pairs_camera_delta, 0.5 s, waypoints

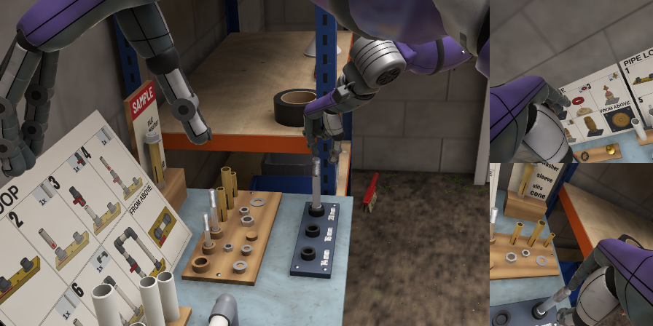R 146 -19 1014, 7 89 46, -62 -32 72, 16, tips 15 25 124, 15 69 125, 7 44 70, -10 41 63. L -92 -19 378, 7 89 45, 99 -10 3, 96, tips 15 12 123, 21 -106 124, 4 -106 125, -13 -107 122. Base. Camera 597, -7 -89 -45

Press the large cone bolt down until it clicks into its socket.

R: position x=+3 y=+11 z=+2 rotation rx=-0.1 ry=+0.0 rz=-0.1 grip=-1 thumb thumb_x=+0 thumb_y=+0 thumb_z=+0 index index_x=+0 index_y=+0 index_z=+0 middle middle_x=-1 middle_y=+0 middle_z=+3 ring ring_x=+0 ring_y=+0 ring_z=+2 | L: position x=+0 y=+0 z=+0
